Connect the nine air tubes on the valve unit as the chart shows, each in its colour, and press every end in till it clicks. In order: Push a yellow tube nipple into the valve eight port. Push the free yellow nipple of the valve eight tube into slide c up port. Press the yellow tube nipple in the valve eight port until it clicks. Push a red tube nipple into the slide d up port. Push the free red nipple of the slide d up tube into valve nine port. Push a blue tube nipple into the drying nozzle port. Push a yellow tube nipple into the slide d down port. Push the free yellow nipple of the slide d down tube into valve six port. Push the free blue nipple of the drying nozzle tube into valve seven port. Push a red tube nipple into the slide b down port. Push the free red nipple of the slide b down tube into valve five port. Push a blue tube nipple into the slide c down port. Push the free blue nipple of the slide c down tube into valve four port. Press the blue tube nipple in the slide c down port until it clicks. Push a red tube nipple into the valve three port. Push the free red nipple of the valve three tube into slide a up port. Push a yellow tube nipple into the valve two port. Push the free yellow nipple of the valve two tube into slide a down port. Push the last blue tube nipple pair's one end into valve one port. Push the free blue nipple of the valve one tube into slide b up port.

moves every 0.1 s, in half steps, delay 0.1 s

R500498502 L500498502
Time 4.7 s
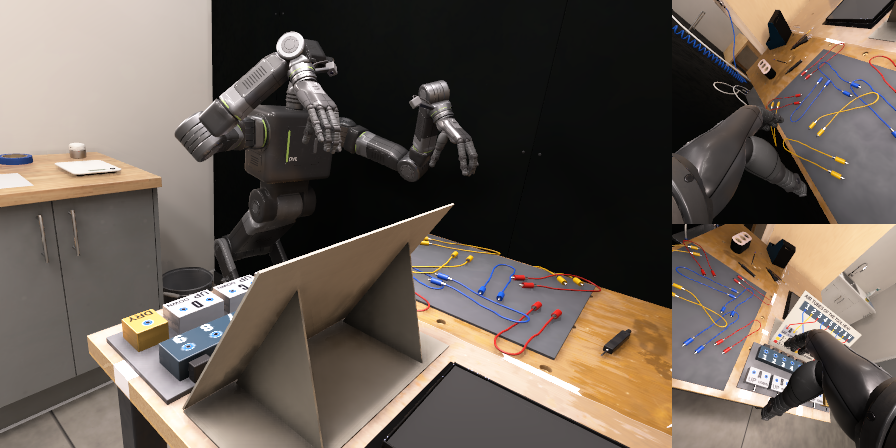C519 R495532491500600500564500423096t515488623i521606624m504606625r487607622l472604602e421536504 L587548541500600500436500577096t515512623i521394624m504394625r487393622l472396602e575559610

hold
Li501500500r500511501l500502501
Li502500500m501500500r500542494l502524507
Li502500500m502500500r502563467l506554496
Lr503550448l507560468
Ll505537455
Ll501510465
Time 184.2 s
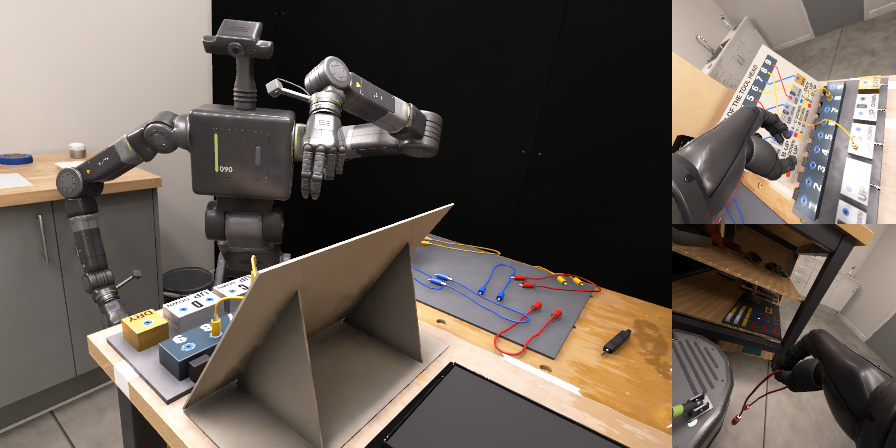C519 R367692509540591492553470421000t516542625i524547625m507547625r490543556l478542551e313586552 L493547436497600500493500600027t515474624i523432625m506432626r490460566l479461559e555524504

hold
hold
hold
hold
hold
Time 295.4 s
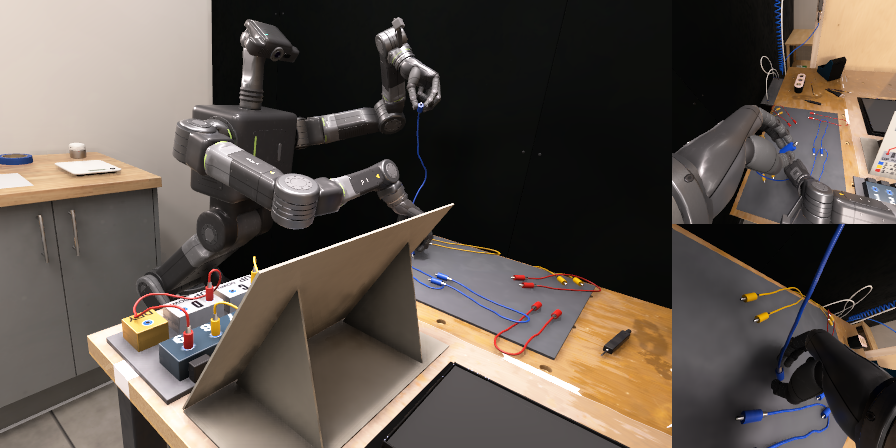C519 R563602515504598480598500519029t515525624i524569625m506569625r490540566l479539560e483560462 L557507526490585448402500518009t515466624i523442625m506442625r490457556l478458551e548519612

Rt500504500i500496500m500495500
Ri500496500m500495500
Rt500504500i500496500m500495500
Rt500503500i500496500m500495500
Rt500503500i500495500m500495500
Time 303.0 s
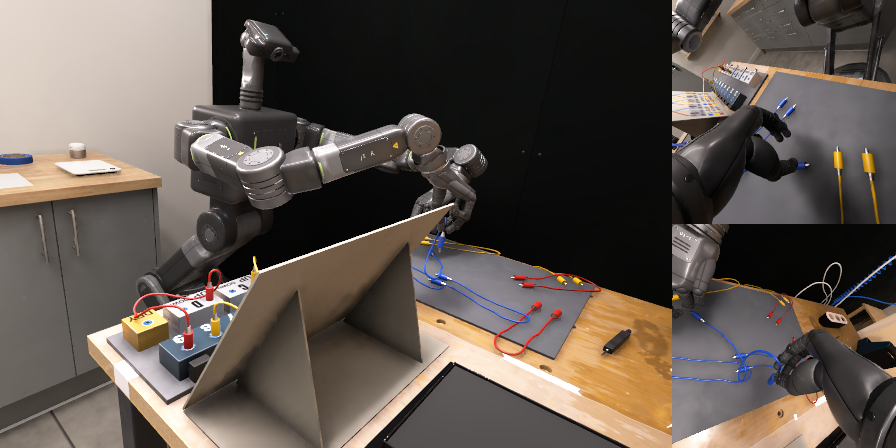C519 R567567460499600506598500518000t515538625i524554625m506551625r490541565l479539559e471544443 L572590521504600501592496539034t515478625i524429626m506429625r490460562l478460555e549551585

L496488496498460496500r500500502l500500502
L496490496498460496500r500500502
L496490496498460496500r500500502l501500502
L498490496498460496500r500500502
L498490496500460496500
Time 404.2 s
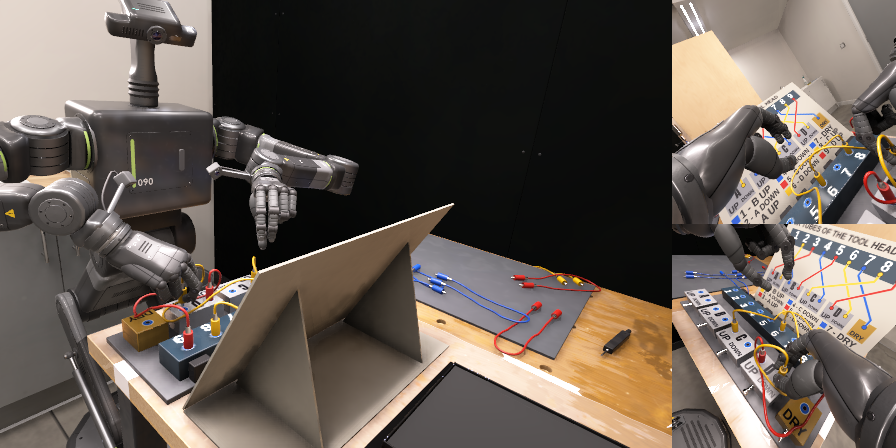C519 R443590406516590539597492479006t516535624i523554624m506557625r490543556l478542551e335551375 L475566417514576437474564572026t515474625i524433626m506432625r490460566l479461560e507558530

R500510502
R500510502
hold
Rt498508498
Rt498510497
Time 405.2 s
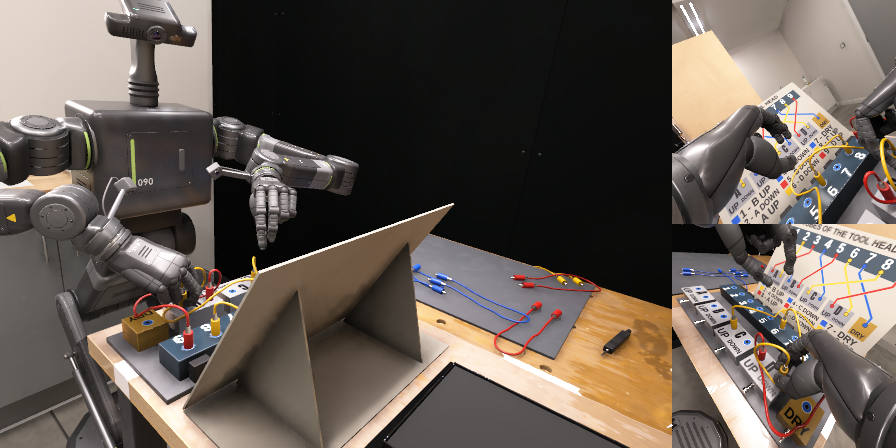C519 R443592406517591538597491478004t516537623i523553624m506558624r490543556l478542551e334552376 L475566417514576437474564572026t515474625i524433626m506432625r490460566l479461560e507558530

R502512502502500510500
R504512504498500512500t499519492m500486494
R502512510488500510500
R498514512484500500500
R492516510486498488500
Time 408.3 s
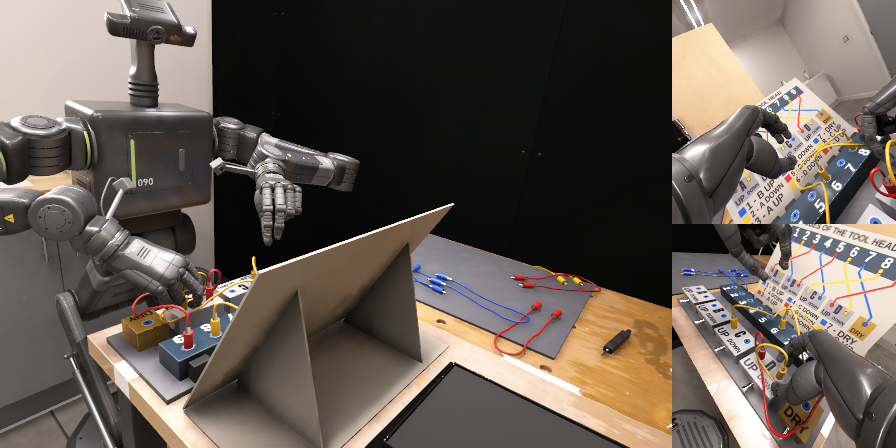C519 R442591406517591539597491478032t514522624i524569626m506569625r490541565l478539559e333550376 L479564420514579441469560574026t515474625i524433626m506432625r490460566l479461560e508555532

R492416488498502502500t501505500 L557468561526478516500e506444540
R486416482498506502500 L557470561526478516500e504450540
R480424472496510504500t501502500 L555470561526478514500e502454538
R474430462494514506500 L555470559526478514500
R467436452492518508500 L557470559526478516500
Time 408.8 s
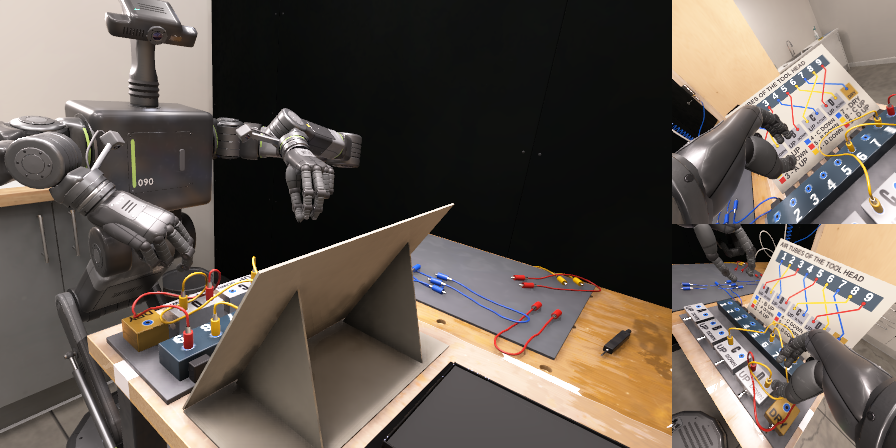C519 R439571401517592537596492475027t515526624i524568626m506568625r490540566l478539559e331544376 L493558436512592462448538576026t515474625i524433626m506432625r490460566l479461560e510541542

R463442448492520510500 L559470561526478516500
R463450450492520510500 L557470559524478516500
R465456452492520510500 L555470559524478514500
R472464458492518508500 L547476551522482512500
R476468464492514508500 L541478544520484510500
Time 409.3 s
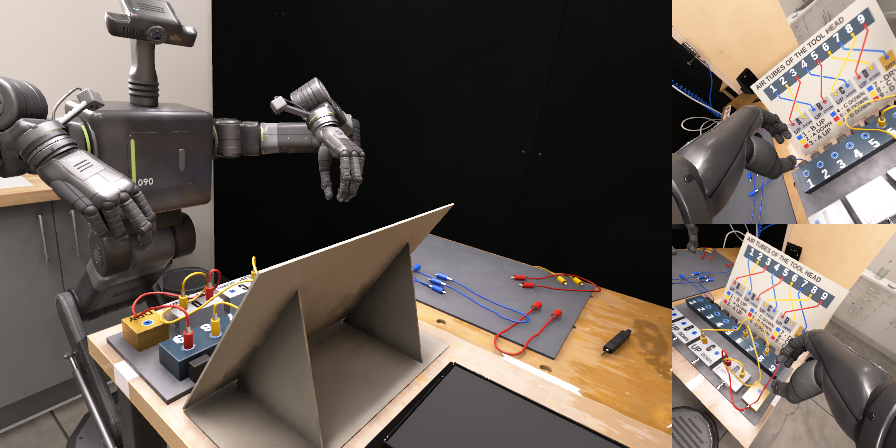C519 R431558388515595528591497459027t515526624i524568626m506568625r490540566l478539559e327539377 L507551452504599485430513570026t515474625i524433626m506432625r490460566l479461560e509534548

R480474472494512506500 L534484534516488510500e498482506
R484480478496510504500 L526486526510490506500e496480504
R490488488 L514492518506494504500e498490502
hold
hold
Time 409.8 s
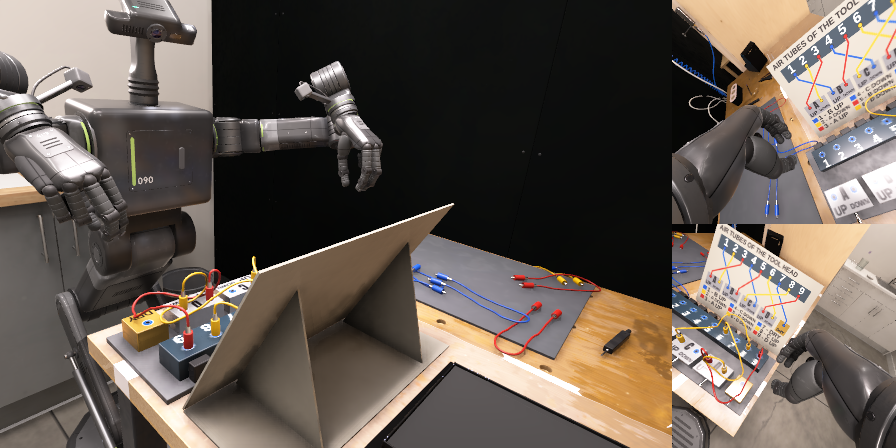C519 R426552381514597522587499450027t515526624i524568626m506568625r490540566l478539559e325537378 L515547460498600496423500564026t515474625i524433626m506432625r490460566l479461560e508529550

hold
hold
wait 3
L498500502
hold
hold
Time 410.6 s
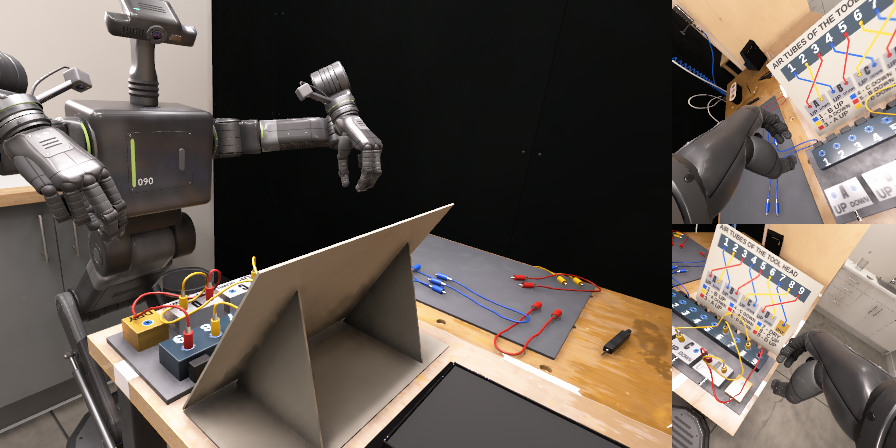C519 R426552381513597522587499450027t515526624i524568626m506568625r490540566l478539559e326537378 L515547460497600497423500564026t515474625i524433626m506432625r490460566l479461560e508529550

L500498502
hold
B500503501
B502511504
B503522508
B505534513
B506545517
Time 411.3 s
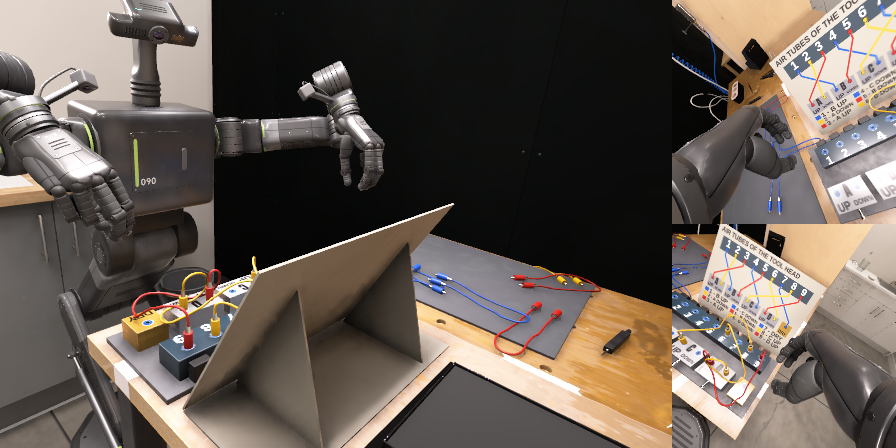C519 R429552383514596523587499451027t515526624i524568626m506568625r490540566l478539559e330537380 L517547463498600498422500563026t515474625i524433626m506432625r490460566l479461560e511530554

B507554521
B507560523
B508564525
B508567525
B508567525
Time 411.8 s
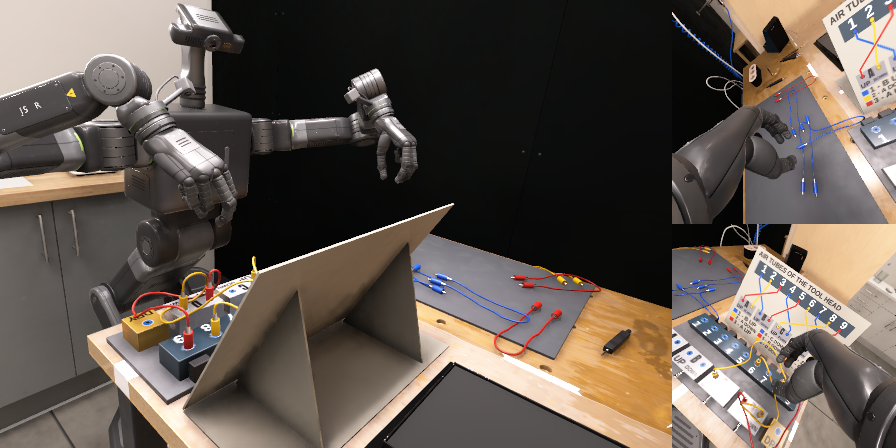C519 R460552408511597523591499458027t515526624i524568626m506568625r490540566l478539559e360537395 L541548494497600497418500557026t515474625i524433626m506432625r490460566l479461560e527530583

B508564524
B508560523
B507553521
B506545517
B504534513
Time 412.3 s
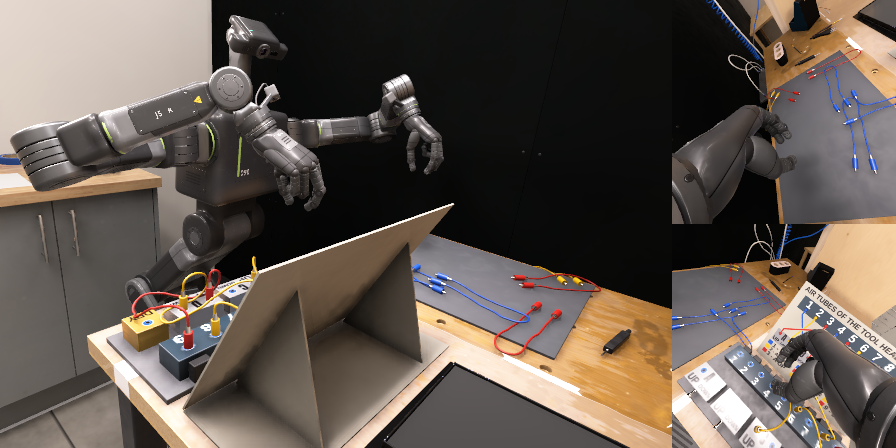C519 R491552437509597524594500466027t515526624i524568626m506568625r490540566l478539559e392537416 L565548530497600496413500549026t515474625i524433626m506432625r490460566l479461560e543530617

B503522508
hold
R494500494500500500500
hold
hold
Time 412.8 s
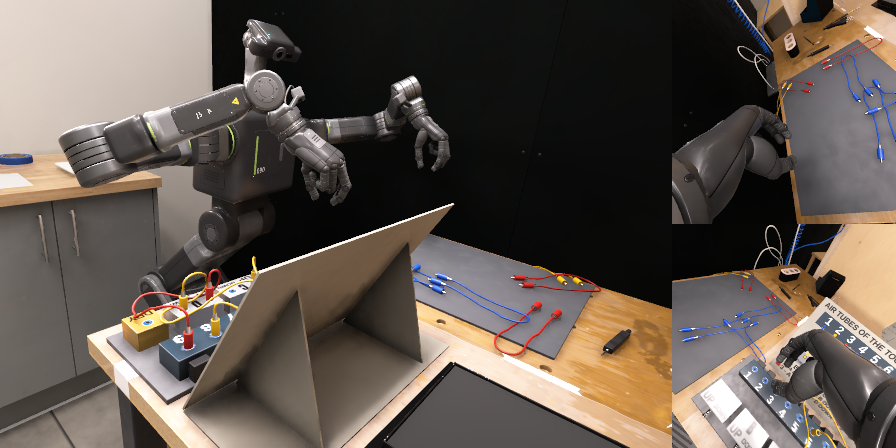C519 R500552446508597524595500468027t515526624i524568626m506568625r490540566l478539559e402537423 L571548541498600496412500547026t515474625i524433626m506432625r490460566l479461560e548529627

hold
hold
hold
hold
hold
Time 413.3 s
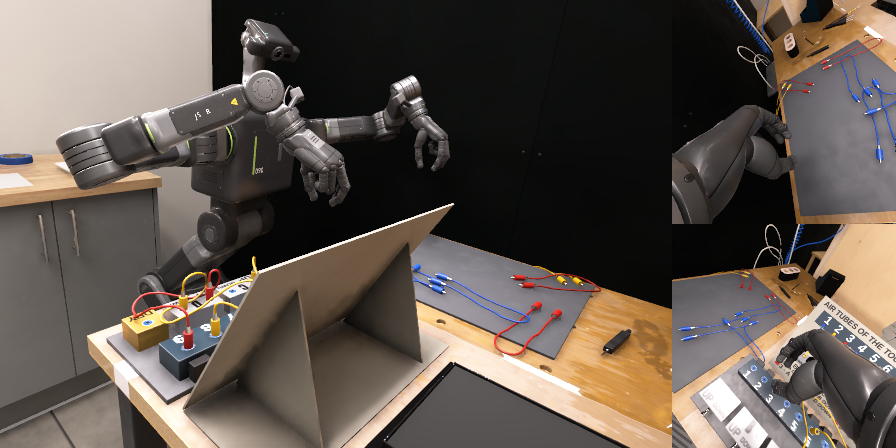C519 R500552446508597524595500469027t515526624i524568626m506568625r490540566l478539559e402537423 L571548541498600497412500547026t515474625i524433626m506432625r490460566l479461560e547530628

L494514472500504500500t500501500i500499500m500499500
L491532442500506500500
L489546418502510498500
L489550410502510498500
L487554404502512498500
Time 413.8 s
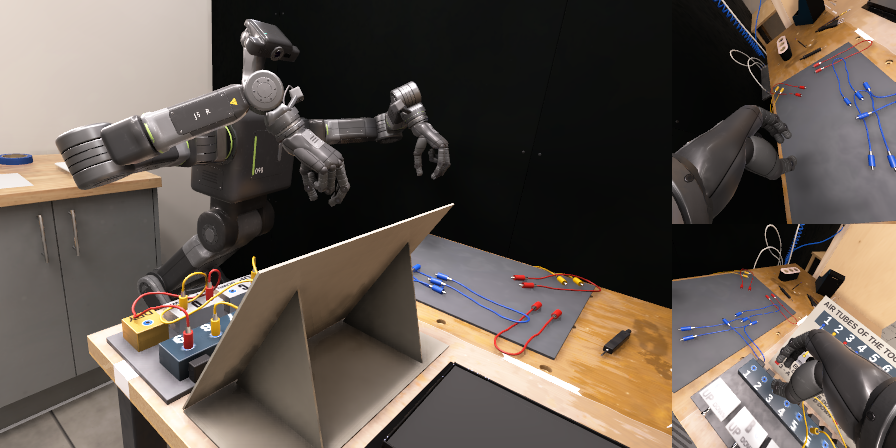C519 R499552446508597524595500468027t515526624i524568626m506568625r490540566l478539559e402537423 L570553531498600497414500551028t515475625i524432626m506431625r490460566l479461560e550531620

L487554404500512498500e511518422
L487558410500510498500e505516426
L487564414500510498500
L487570422500510498500
L489578430500510498500
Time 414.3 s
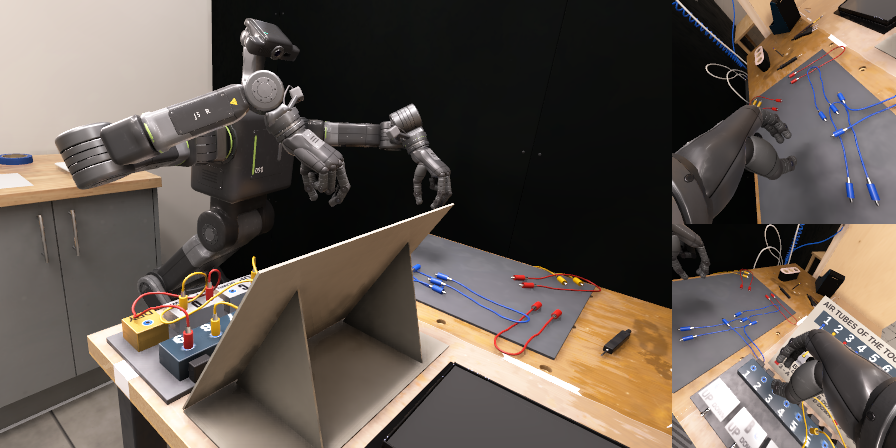C519 R500552446509597524595500469027t515526624i524568626m506568625r490540566l478539559e402537423 L567568507499600499419499559028t515475625i524432626m506431625r490460566l479461560e552536600

L491574442500506498500
L493566456500504498500
L494554468500504498500
L496540478
L498522488
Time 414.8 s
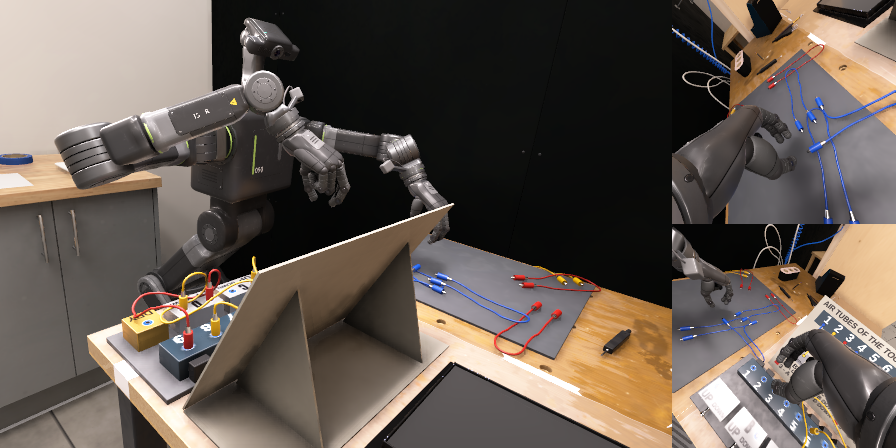C519 R499552446508597524595500468027t515526624i524568626m506568625r490540566l478539559e402537423 L565586492500600501423499564028t515475625i524432626m506431625r490460566l479461560e551545587

hold
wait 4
L500496504
hold
L500496504
hold
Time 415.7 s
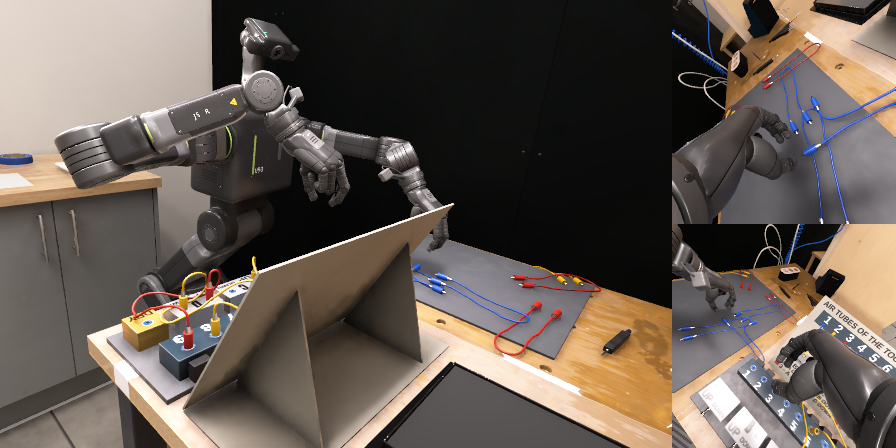C519 R499552446508597524595500468027t515526624i524568626m506568625r490540566l478539559e402537423 L565589491500600501423500564028t515475625i524432626m506431625r490460566l479461560e550547586

hold
L494514496498506508500t500498500i500502500m500502500
L488534488496510516500t500494499i500503499m500502499r500500499l500499499e500518496
L484550486496510520500t500498500i500502500m500502500r500500501l500499500e498526494
L486550488496508516500r500500501
L490546494498506510500t500502500r500500501
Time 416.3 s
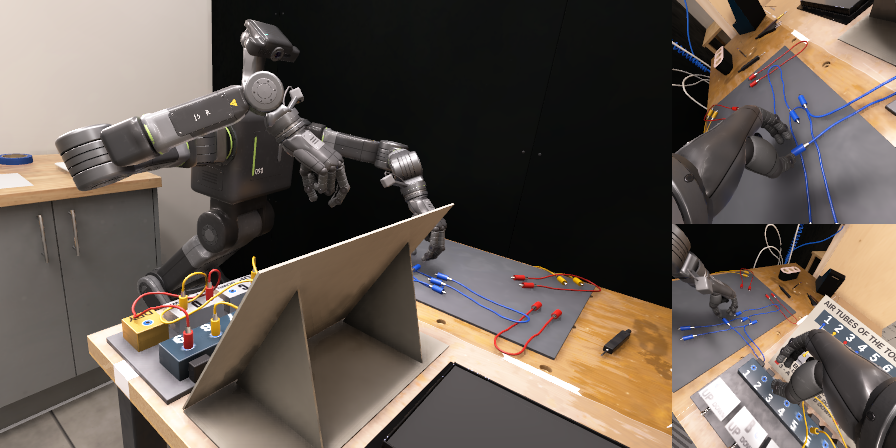C519 R499552446508597524595500468027t515526624i524568626m506568625r490540566l478539559e402537423 L562597488490599499427493568023t515471624i524434625m506433625r490460566l478461559e550550585

L496538500
L498522502r500500499
hold
hold
Lt500497500i500503500m500503500
Lt500495500i500506500m500505500
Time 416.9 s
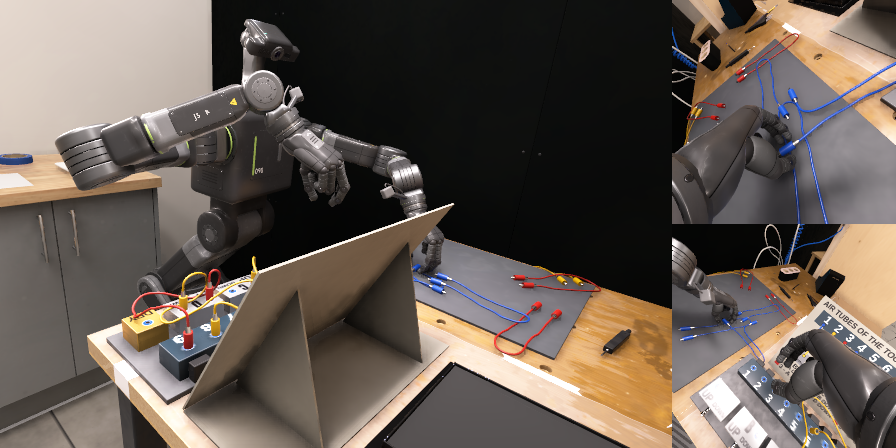C519 R499552446508597524595500469027t515526624i524568626m506568625r490540566l478539559e402537423 L561603487487599499429491570024t515473624i524434626m506434625r490460566l478460559e549555585

Lm500505500
Lt500496500i500506500m500506500
Lt500496500i500505500m500506500
Lt500496500
Li500503499m500502499
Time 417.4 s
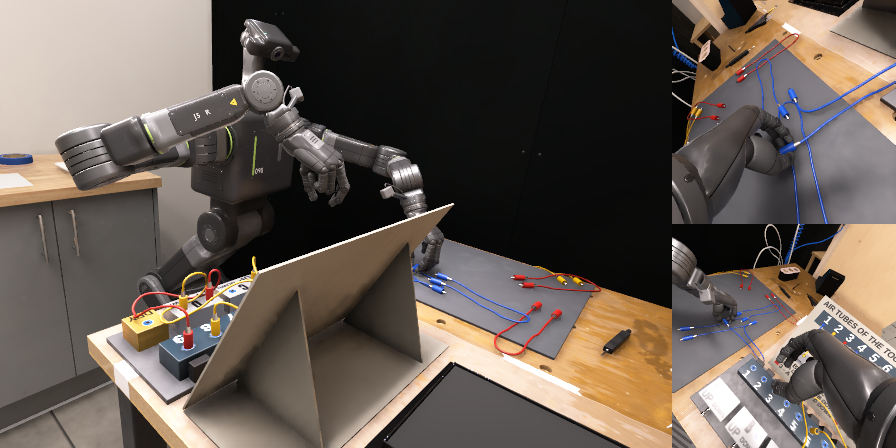C519 R499552446508597524595500468027t515526624i524568626m506568625r490540566l478539559e402537423 L561603487487599499429491570012t515468624i524441626m506441626r490460566l478460559e549555585

Lt501490497i499506498m500505497r500500498l501500498
Lt501485495i498509497m499508496r500500497
Lr500500497l501500497
Lr500500497
Lr500500497l500500498
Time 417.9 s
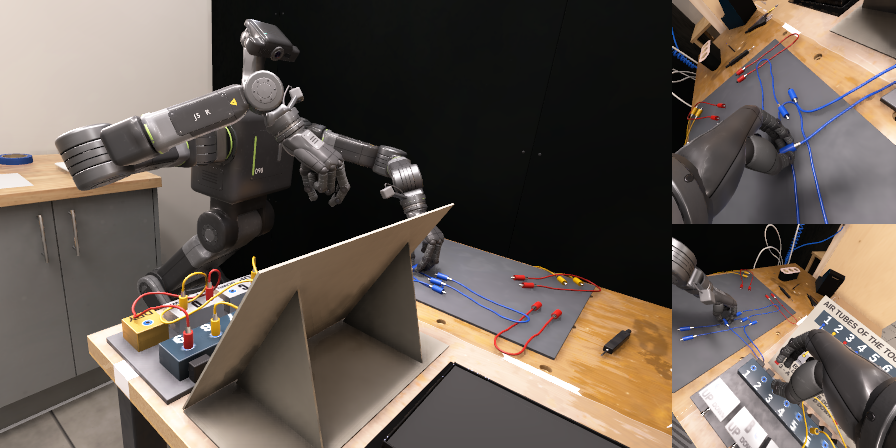C519 R499552446508597524595500468027t515526624i524568626m506568625r490540566l478539559e402537423 L561603487487599499429491570009t514467624i524443626m506443625r490460563l479460557e549555585

Lr500500497l500500498
hold
Lr500499497l500499498
hold
Lr500499498l500499498
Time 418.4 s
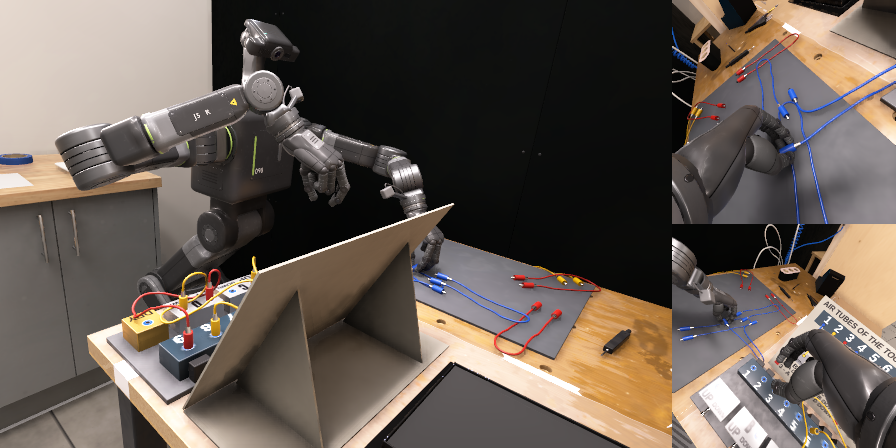C519 R499552446508597524595500468027t515526624i524568626m506568625r490540566l478539559e402537423 L561603487487599499429491570009t514467624i523443626m506443625r490460559l479460554e549555585

hold
Lt501493498i499504499m500504499
Lt499500500i500501500m500501500r500500501l500500501
Lt500501500i500499500m500499500
Lt500501500i500498500m500498500
Lt500501500i500497500m500497500
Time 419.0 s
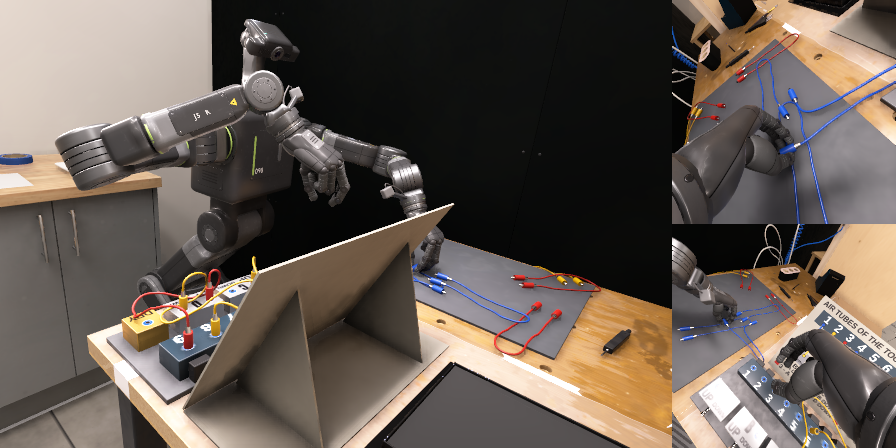C519 R499552446508597524595500469027t515526624i524568626m506568625r490540566l478539559e402537423 L561603487487599499429491570011t514469625i524443626m506442626r490459558l478459553e549555585

Lt500502500i500497500m500497500
Lt501504500i500494500m500496500r500500502l500500502
Lt501502500m500496500r500502503
Lt501500500r500502503l501502504
Lr500501503
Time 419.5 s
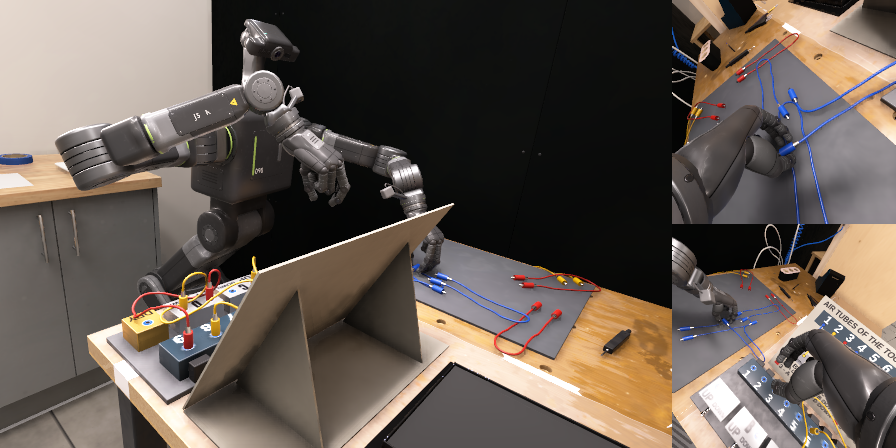C519 R499552446508597524595500469027t515526624i524568626m506568625r490540566l478539559e402537423 L561603487487599499429491570020t515472625i523436626m506437626r490460560l478459555e549555585

Ll501501503
L500500502r500500502l500500502
Li500501500
L500502504r500499501l500500501
Lt500494500i500507500m500505500r500499502
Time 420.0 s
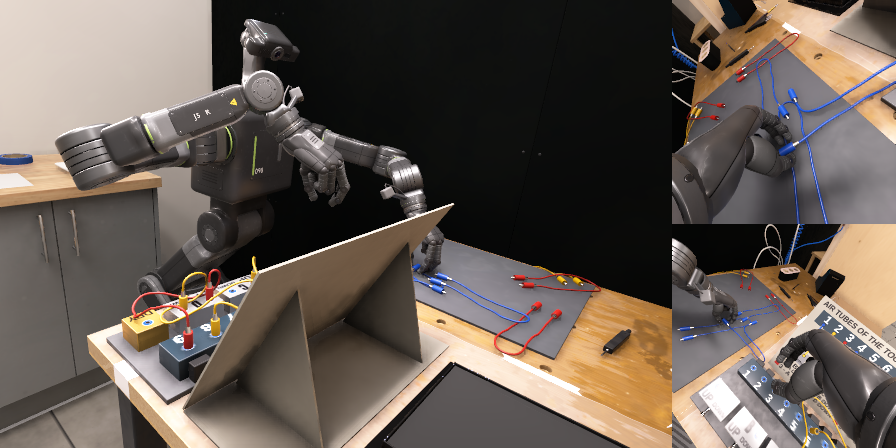C519 R499552446508597524595500468027t515526624i524568626m506568625r490540566l478539559e402537423 L561604487487599499429491570020t515471625i524435626m506436626r491461564l479461559e549555585

hold
L498500502t500494500i500507499m500505500
Lt500498499i500503499m500501500
Lt501493498i499506498m500503499r500500499
Lt501488496i499507498m500505498r500500497l500500497
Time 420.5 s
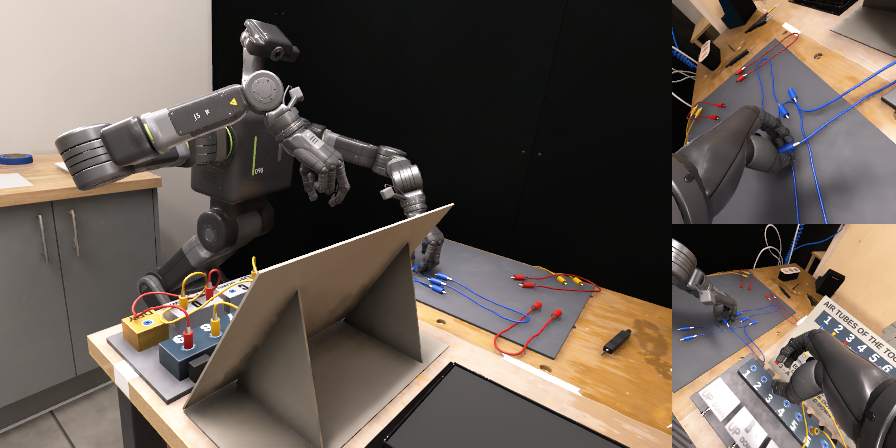C519 R499552446508597524595500468027t515526624i524568626m506568625r490540566l478539559e402537423 L561604487487599499429492570011t515467625i524441626m506440625r491460566l479461559e549555585

Lt501487496i499508498l501500497
Lr500500497
Lr500500497l501499498
Ll500500498
Lr500500497l500500498
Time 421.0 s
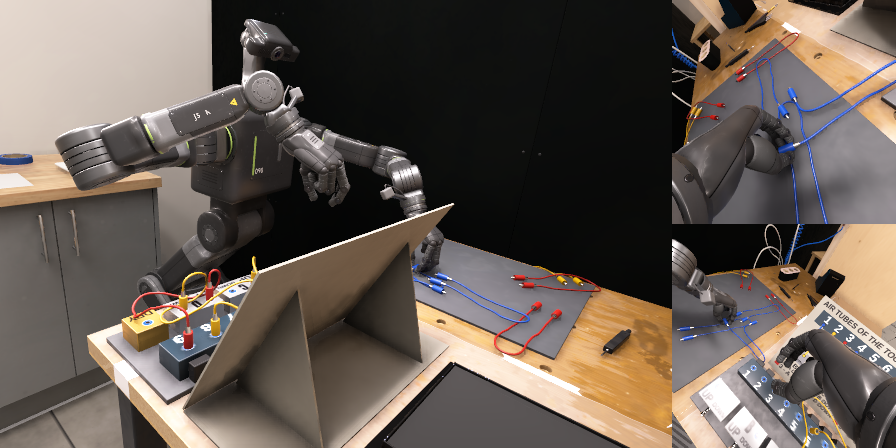C519 R499552446508597524595500469027t515526624i524568626m506568625r490540566l478539559e402537423 L561604487487599499429492570009t514466624i524443626m506441625r491460562l479460556e549555585

Rt500497500i500503500m500502500 L500494502r499500497l500500498
Rt500496500i500504500m500503500 L500466504
Rt500497500i500503500 L500432506r500499498l500499498
L504404514502506494500
L506394524506510486500
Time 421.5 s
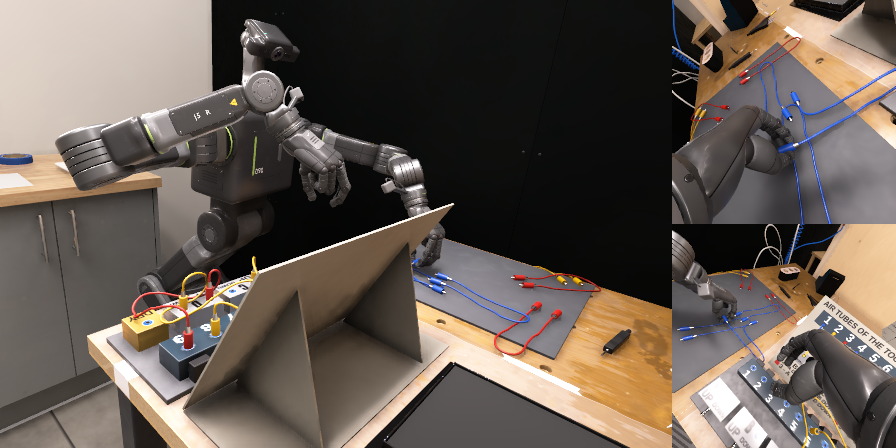C519 R499552446508597524595500469033t515523624i524571626m506571625r490540566l478539559e402537423 L561598488487599499429491570009t514466624i524443626m506441625r490460558l479460553e550552585

L510390532510514482500r499499499l500499499e506432514
L512390536510514482500e504430514
L512392536510514480500e502432516
L512392538510516480500r500499499
L512394538510516480500
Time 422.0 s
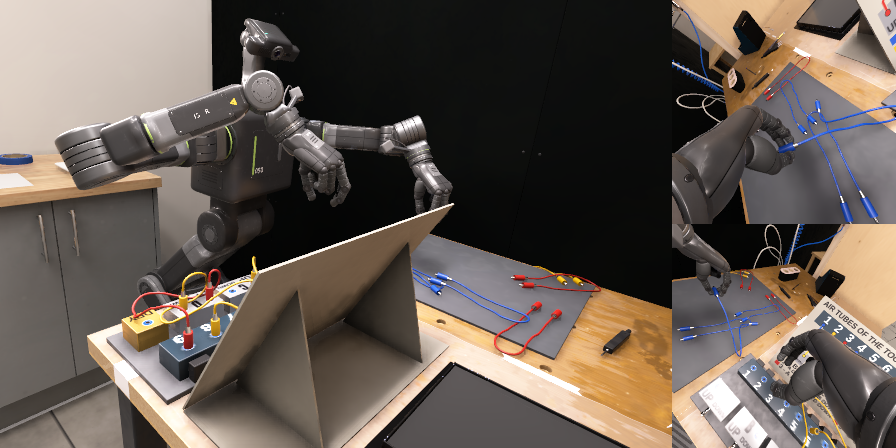C519 R499552446508597524595500469034t515523624i524571626m506571625r490540566l478539559e402537423 L565571495502600506436497577009t514466624i524443626m506441625r490459557l478458552e551536589

L512392538510516480500
L512394538510516480500
R504498506498498500500 L512394540512516480500
R526504518494494500500 L512394542512516478500e486438518
R550512533488488500500 L512398542510516478500
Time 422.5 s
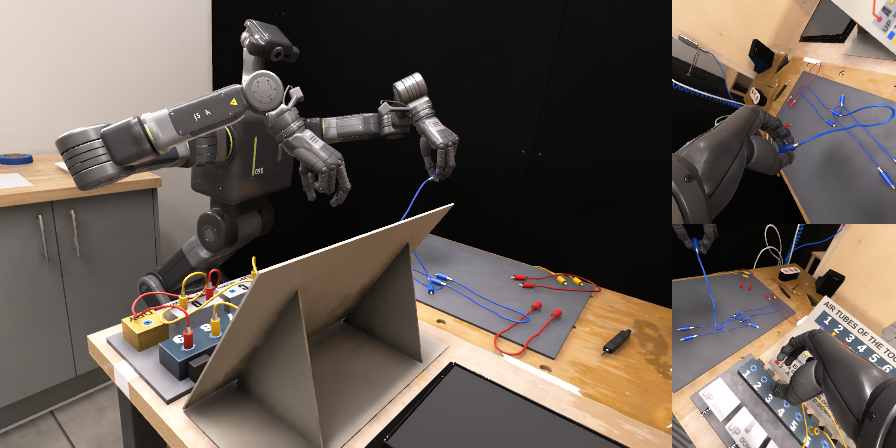C519 R500552446508597524595500469034t515523624i524571626m506571625r490540566l478539559e403537423 L569544504521597513447500585009t514466624i524443626m506441625r490458556l478458551e550522593

R575518549482482502500e590496493 L513404544510516480500
R585518555478478502500e602490499 L513408544510514482500
R589520557478476500500e608492507 L508416542508512484500
R587524557478478500500e606498513 L506428542508512486500
R587524557480480500500e604498519 L504434542506510488500
